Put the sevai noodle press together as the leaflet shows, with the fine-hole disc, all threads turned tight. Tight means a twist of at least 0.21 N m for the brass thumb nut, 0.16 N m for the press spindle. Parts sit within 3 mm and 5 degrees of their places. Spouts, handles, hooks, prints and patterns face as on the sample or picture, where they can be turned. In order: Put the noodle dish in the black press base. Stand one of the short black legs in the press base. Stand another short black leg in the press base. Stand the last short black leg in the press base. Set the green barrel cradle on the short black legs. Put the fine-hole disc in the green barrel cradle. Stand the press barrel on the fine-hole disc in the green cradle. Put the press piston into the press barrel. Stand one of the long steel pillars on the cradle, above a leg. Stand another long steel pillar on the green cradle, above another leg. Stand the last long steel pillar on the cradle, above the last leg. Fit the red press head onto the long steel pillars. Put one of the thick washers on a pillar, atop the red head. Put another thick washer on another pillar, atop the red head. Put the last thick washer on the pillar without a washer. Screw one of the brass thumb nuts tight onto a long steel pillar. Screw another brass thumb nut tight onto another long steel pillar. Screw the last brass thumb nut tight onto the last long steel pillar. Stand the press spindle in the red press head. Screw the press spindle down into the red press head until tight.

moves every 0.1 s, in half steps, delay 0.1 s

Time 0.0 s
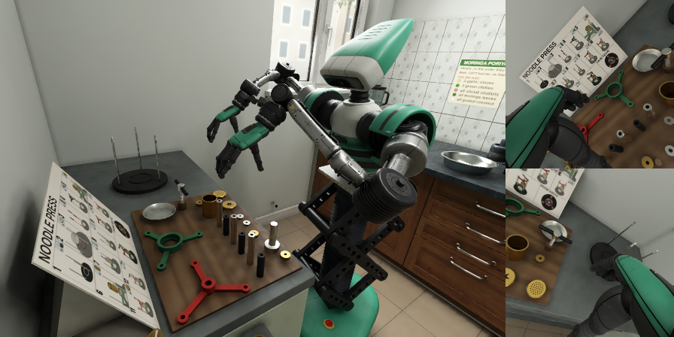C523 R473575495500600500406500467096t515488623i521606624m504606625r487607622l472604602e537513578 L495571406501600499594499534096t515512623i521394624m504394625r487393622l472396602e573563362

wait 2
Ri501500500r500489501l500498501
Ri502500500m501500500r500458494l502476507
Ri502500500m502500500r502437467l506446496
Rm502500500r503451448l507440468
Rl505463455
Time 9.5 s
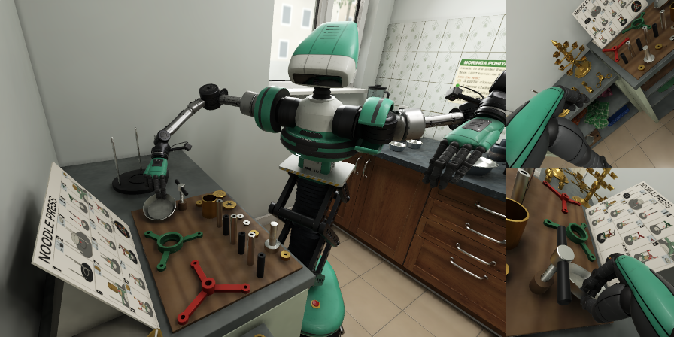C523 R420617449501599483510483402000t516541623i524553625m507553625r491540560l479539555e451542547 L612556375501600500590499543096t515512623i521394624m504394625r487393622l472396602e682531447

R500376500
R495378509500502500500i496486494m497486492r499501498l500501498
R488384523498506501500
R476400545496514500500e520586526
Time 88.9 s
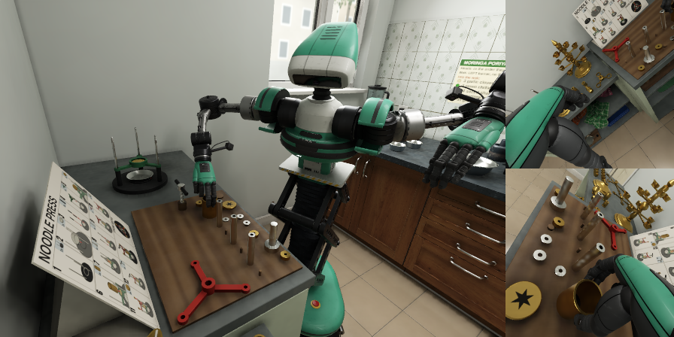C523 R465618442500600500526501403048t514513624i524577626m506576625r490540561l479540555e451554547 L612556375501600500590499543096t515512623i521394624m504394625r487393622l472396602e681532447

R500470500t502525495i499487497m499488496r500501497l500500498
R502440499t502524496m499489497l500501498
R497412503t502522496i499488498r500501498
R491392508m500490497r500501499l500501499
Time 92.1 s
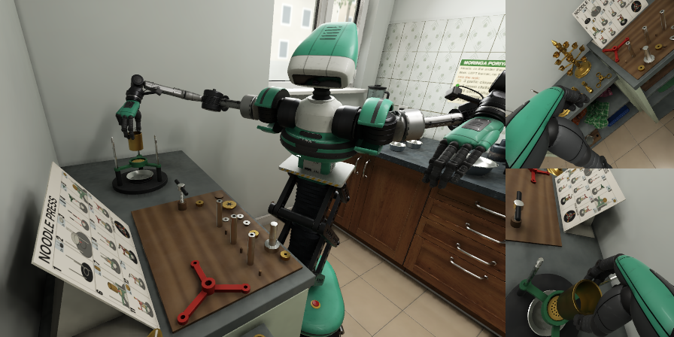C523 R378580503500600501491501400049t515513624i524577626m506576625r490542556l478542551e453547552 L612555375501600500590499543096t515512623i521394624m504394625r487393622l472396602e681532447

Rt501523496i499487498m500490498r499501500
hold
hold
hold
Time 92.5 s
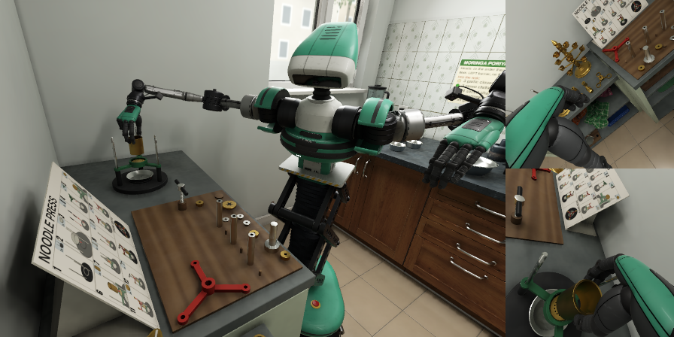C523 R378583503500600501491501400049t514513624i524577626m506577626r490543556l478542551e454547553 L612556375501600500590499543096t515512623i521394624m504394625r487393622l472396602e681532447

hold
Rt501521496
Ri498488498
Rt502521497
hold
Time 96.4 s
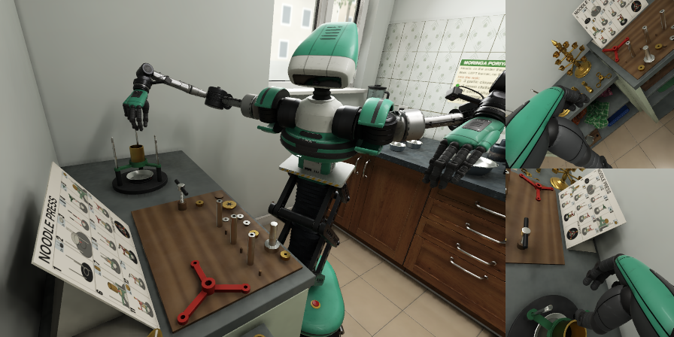C523 R396566489499600501493501400036t515521624i524571625m506572625r490540566l479539560e458544560 L612556375501600500590499543096t515512623i521394624m504394625r487393622l472396602e681532447

R599526431t500501500i500501500l501500500
R599526431r500500501l500500501e517498523
R597528432m500501500
R597524432
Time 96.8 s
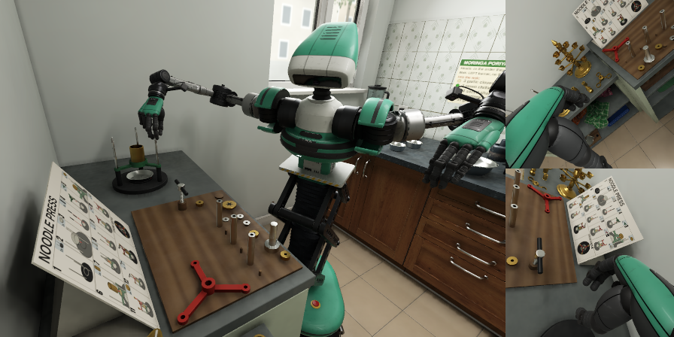C523 R413571477500600501493501400035t515522624i524572625m506572625r490540567l479539560e461542564 L612556375501600500590499543096t515512623i521394624m504394625r487393622l472396602e681532447

R597526432
R597524432
R597524432500502500500
R595524433
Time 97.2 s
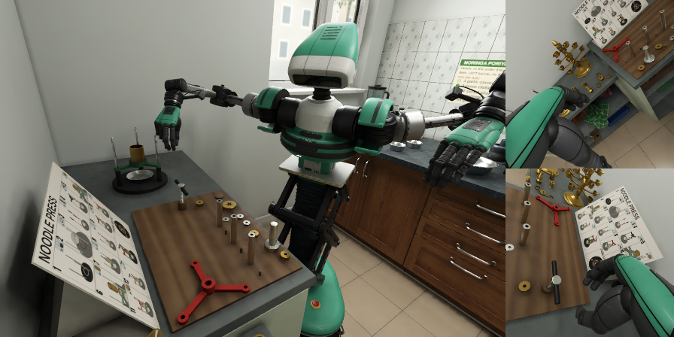C523 R434576461500600501492501400036t515522624i524572625m506572625r490540567l478539560e460543563 L612556375501600500590499543096t515512623i521394624m504394625r487393622l472396602e681532447

R595526433
R595524433
R597524432
R598524434
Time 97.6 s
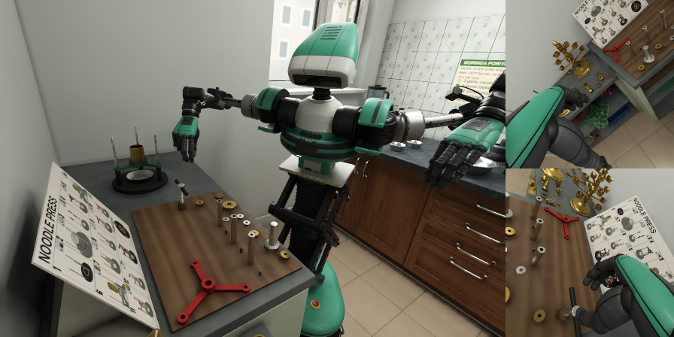C523 R453581448500600501492501400036t515522624i524572625m506572625r490540567l478539560e454547554 L612556375501600500590499543096t515512623i521394624m504394625r487393622l472396602e681532447

R598524434
R597524432e468530411
R597526432
R595524433
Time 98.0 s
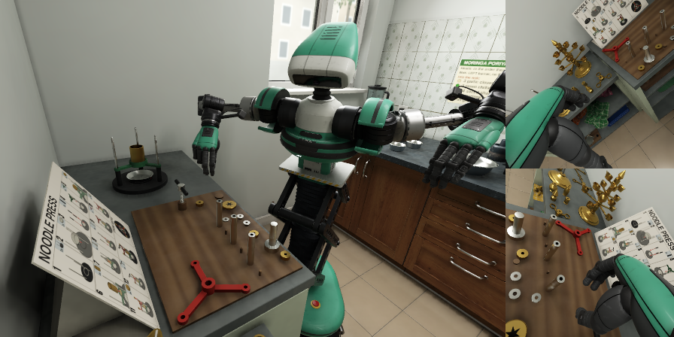C523 R472586434500600501492501400036t515522624i524572625m506572625r490540567l478539560e448553536 L612556375501600500590499543096t515512623i521394624m504394625r487393622l472396602e681532447

R596524435
R595524433
R597524432
R597524432
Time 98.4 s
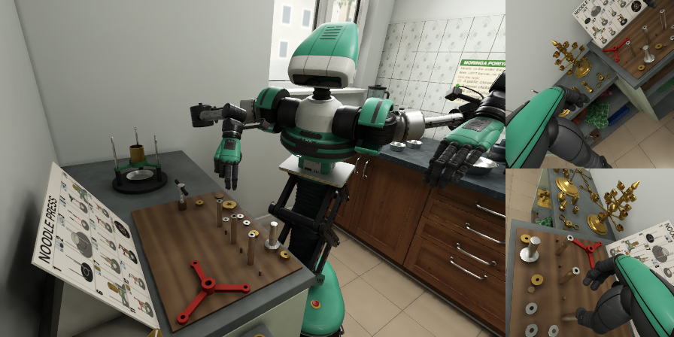C523 R489591422500600501492501400036t515522624i524572625m506572625r490540567l478539560e447559519 L612556375501600500590499543096t515512623i521394624m504394625r487393622l472396602e681532447

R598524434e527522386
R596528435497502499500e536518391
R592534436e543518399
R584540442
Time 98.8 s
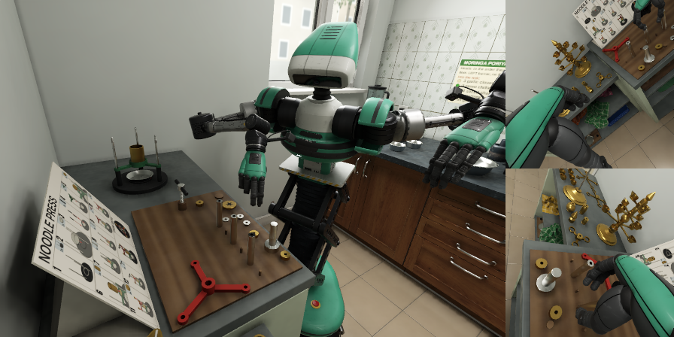C523 R511598406500600501492501400036t515522624i524572625m506572625r490540567l478539560e454565490 L612556375501600500590499543096t515512623i521394624m504394625r487393622l472396602e681532447

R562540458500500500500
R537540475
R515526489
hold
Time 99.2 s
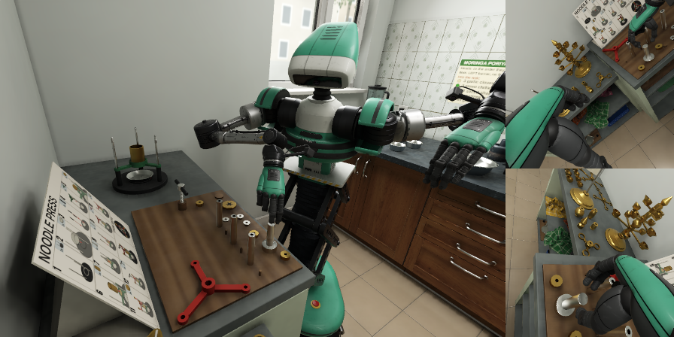C523 R520605400499600501491501400036t515522624i524572625m506572625r490540567l478539560e460569481 L612556375501600500590499543096t515512623i521394624m504394625r487393622l472396602e681532447

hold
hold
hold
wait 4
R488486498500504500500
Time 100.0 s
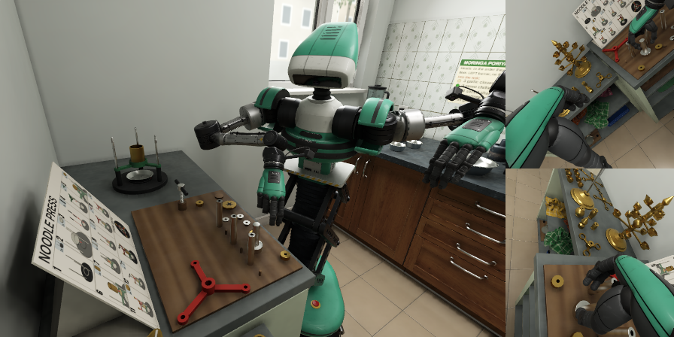C523 R520605400499600501492501400036t515522624i524572625m506572625r490540567l478539560e460569482 L612556375501600500590499543096t515512623i521394624m504394625r487393622l472396602e681532447

R475474498500510500500
R452476495500518500500
R439494494500524500500
R445512493500522500500
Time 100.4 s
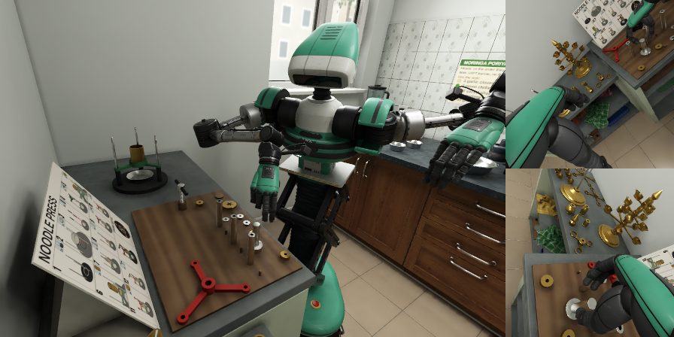C523 R512602399500600501481501402036t515522624i524572625m506572625r490540567l478539560e458567484 L612556375501600500590499543096t515512623i521394624m504394625r487393622l472396602e681532447

R463524494500514500500
R484520498500506500500
R494508501
hold
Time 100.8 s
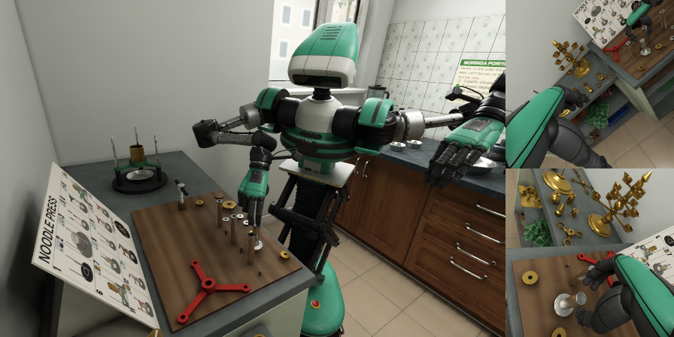C523 R507605399500600501475501403036t515522624i524572625m506572625r490540567l478539560e457568486 L612556375501600500590499543096t515512623i521394624m504394625r487393622l472396602e681532447

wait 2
R500514500
R502528499t500502500i500497500m500497500
R500536500t500504500i500495500m500495500e502510504
R500532500i500495500m500495500e500506504
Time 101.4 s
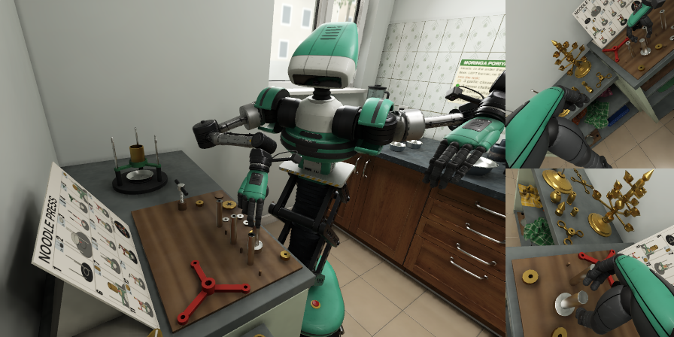C523 R507609398500600501475501403033t515523624i524570625m506571625r490540567l478539560e458570486 L612556375501600500590499543096t515512623i521394624m504394625r487393622l472396602e681532447

R498520501t500503501i500495500m500495500
Rt500503501i500495500m500495500
R500500500t500503500i500495500m500495500
Rt500505500m500495500
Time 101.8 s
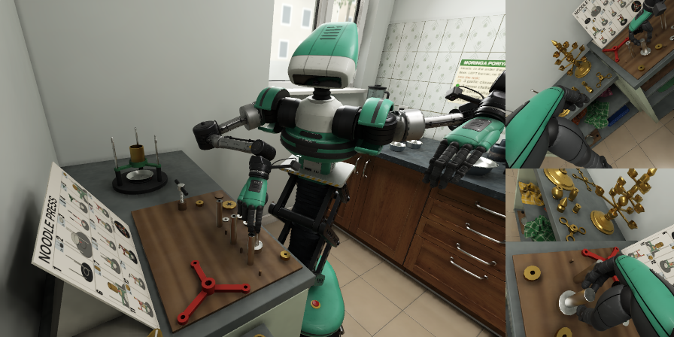C523 R506612399499600501475501403023t515527625i524564626m506565625r490540567l478539560e457571487 L612556375501600500590499543096t515512623i521394624m504394625r487393622l472396602e681532447

Rt500505500i500500499m500501500
Rt500505500i500501500
Rt500501500i500499500m500498500
Rt500508497i499493499m500493498r500500498l501500498
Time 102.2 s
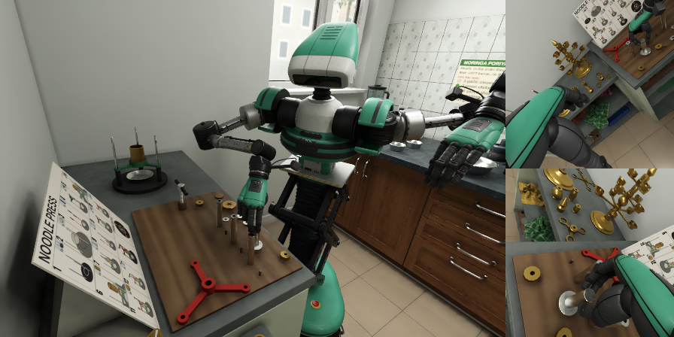C523 R506612398499600501475501403018t515531625i524564625m506565626r490540567l478539560e457571487 L612556375501600500590499543096t515512623i521394624m504394625r487393622l472396602e681532447

Rt501516494i498489497m500489496r500500497l501500497
R500496500t502522492i498488496m500488495r500500497
R500488500r500500497l501500497
R500468500r500500497
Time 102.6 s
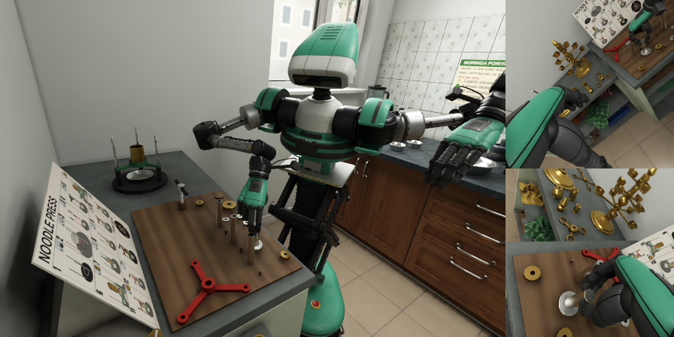C523 R506612399500600501475501403014t515533624i524561625m507562625r490540564l479539557e457570487 L612556375501600500590499543096t515512623i521394624m504394625r487393622l472396602e681532447

R500442500r500500497l501501498
R501414502r500500497l500500498
R503390501
R495380504m499488495r500501497l500500498e496448485
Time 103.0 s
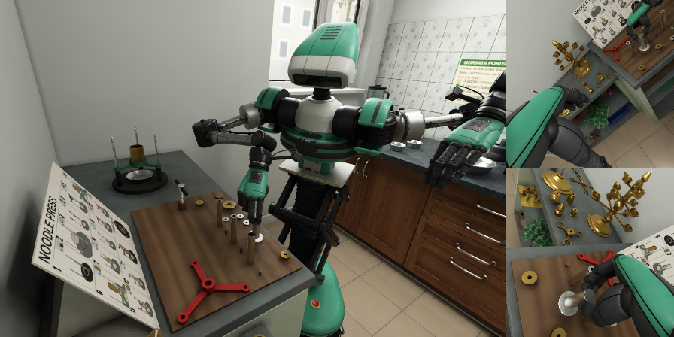C523 R507600398500600501475501403014t515533624i524561625m507562626r490540560l479540554e457565485 L612556375501600500590499543096t515512623i521394624m504394625r487393622l472396602e681532447

R485384511e491446495
R464402528500502500500e482456519
R441422549r500501498l500501499e469468550
R421446564500504500500e461480578
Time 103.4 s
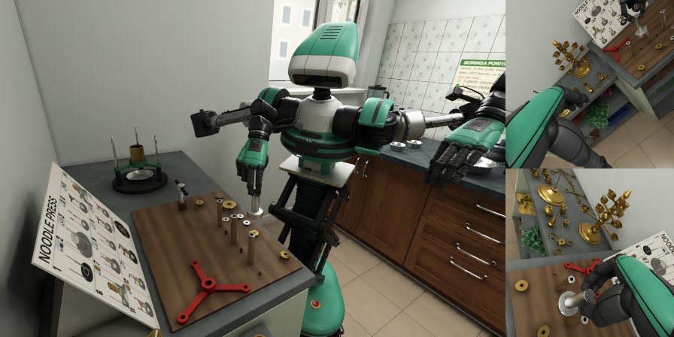C523 R502579402500600500474500403014t515533624i524561625m506562626r490541558l479540553e453556488 L612556375501600500590499543096t515512623i521394624m504394625r487393622l472396602e681532447

R411460571500504500500e461488593
R407472573r499501499l500501499e468492603
R405478573502504499500e475492609
R405480573e483488612
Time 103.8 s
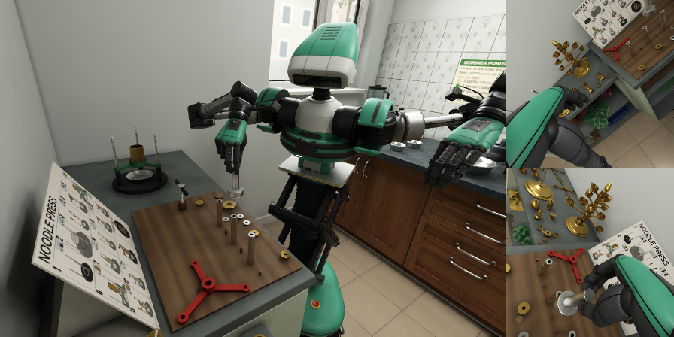C523 R487572414500600500472500404014t515533624i524561625m506562626r490542556l478541552e448555503 L612556375501600500590499543096t515512623i521394624m504394625r487393622l472396602e681532447

R408482574501504502500e491488611
R408480574501504502500e499486614
R407480573e509478607
R407480573502504499500
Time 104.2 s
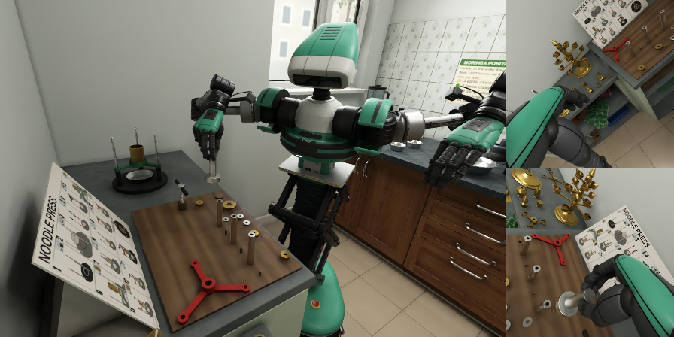C523 R466568431500600500469500405014t515533624i524561625m506562626r490542556l478542551e447551531 L612556375501600500590499543096t515512623i521394624m504394625r487393622l472396602e681532447

R407480573500504500500
R408480574500504500500
R406480575500504500500
R408480574502504499500
